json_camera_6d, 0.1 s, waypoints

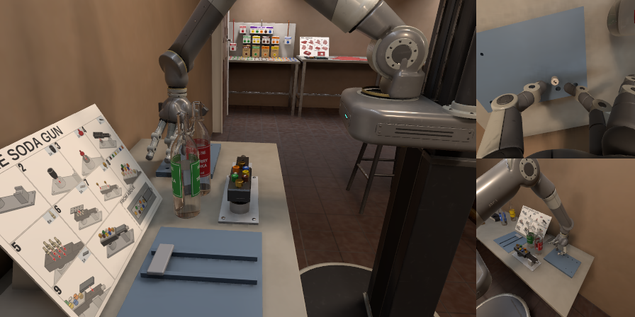R -198 -29 1057, -4 94 34, -30 31 -90, 32, tips 0 -29 176, 30 123 158, 0 26 178, -30 124 157. Base. Camera 451, 2 -92 -39
{"arm": {"position": [-0.198, -0.029, 1.057], "rotation": [0.952, 0.139, -0.273, -0.303, 0.308, -0.902], "gripper": 0.032, "thumb": [0.000, -0.029, 0.176], "index": [0.030, 0.123, 0.158], "middle": [0.000, 0.026, 0.178], "ring": [-0.030, 0.124, 0.157]}, "base": [0.000, 0.000, 0.000]}

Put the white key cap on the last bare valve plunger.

{"arm": {"position": [-0.198, -0.018, 1.062], "rotation": [0.953, 0.137, -0.269, -0.299, 0.312, -0.902], "gripper": 0.022, "thumb": [0.000, -0.024, 0.176], "index": [0.030, 0.126, 0.156], "middle": [0.000, 0.022, 0.178], "ring": [-0.030, 0.124, 0.157]}, "base": [0.000, 0.000, 0.000]}
